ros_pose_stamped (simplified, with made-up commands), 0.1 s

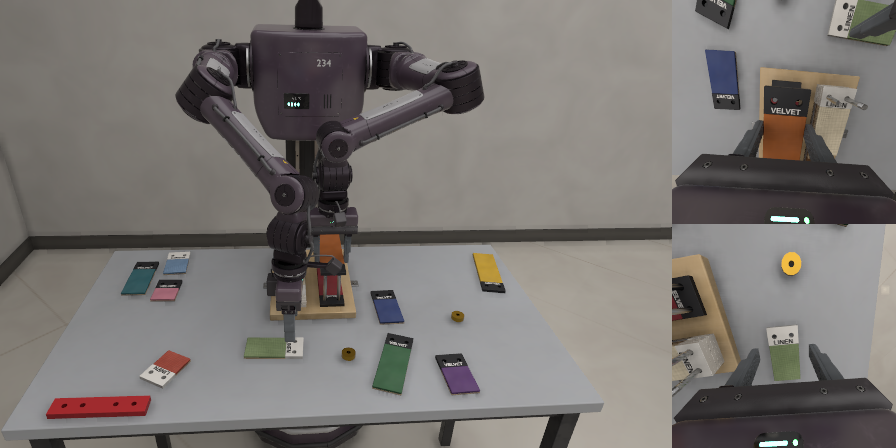R 581 -57 913, 0 0 -100, 100 -8 0, 70. L 405 40 961, 0 0 -100, -1 -100 0, 57. Base. Camera 1356 -55 1553, -88 10 -47, 9 100 3
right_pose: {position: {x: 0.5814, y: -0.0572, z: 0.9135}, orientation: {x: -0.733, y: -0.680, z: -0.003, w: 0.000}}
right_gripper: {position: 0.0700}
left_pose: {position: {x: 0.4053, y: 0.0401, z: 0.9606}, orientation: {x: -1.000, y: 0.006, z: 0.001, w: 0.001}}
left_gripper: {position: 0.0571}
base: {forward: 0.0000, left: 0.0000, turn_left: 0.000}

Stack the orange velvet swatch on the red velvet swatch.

right_pose: {position: {x: 0.5812, y: -0.0573, z: 0.9136}, orientation: {x: -0.733, y: -0.680, z: -0.003, w: 0.000}}
left_pose: {position: {x: 0.4057, y: 0.0399, z: 0.9566}, orientation: {x: -1.000, y: 0.006, z: 0.001, w: 0.001}}
left_gripper: {position: 0.0474}
